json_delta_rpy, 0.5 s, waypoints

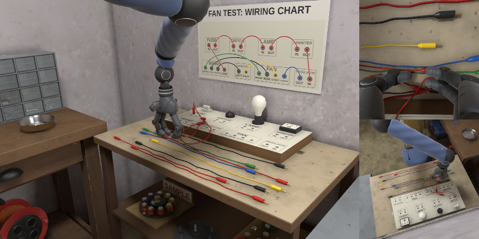R 841 -120 11, 0 -3 -100, 22 98 -3, 29, tips 0 -27 159, 15 23 157, -15 25 160. Base. Camera -93 -909 496, 75 58 -32, 60 -80 -4

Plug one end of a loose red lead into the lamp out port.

{"arm": {"position": {"x": -26.9, "y": 4.4, "z": -6.7}, "rotation": {"roll": 0.0, "pitch": 0.0, "yaw": 0.5}, "grip": 0.20, "index": {"index_x": 0.0, "index_y": 5.0, "index_z": 5.5}, "middle": {"middle_x": 0.0, "middle_y": 0.2, "middle_z": -0.1}}, "base": {"forward": 0.1, "left": 0.0, "turn_left": 0.0}}
